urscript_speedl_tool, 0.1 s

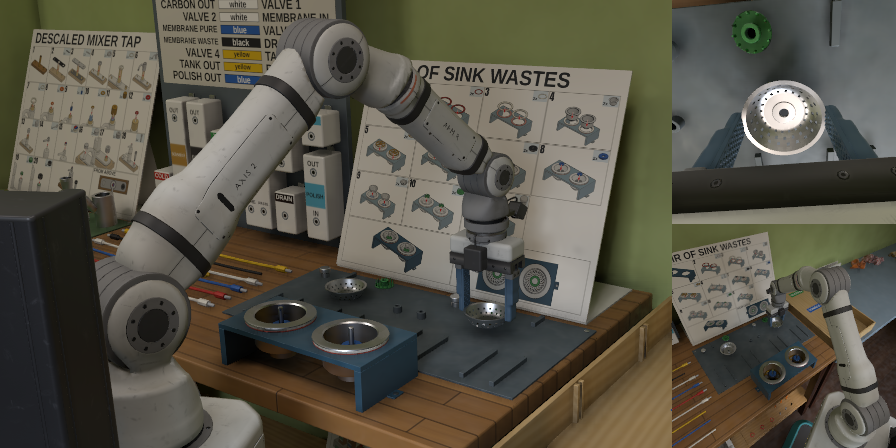R 216 575 1378, 1 100 0, 77 -1 -63, 74. Camera 618, -1 29 96, 100 5 0

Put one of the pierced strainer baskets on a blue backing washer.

speedl(in_tool([-0.052, -0.019, -0.192, 0.00, 0.00, 0.00]), a=5)
rq_move(97)
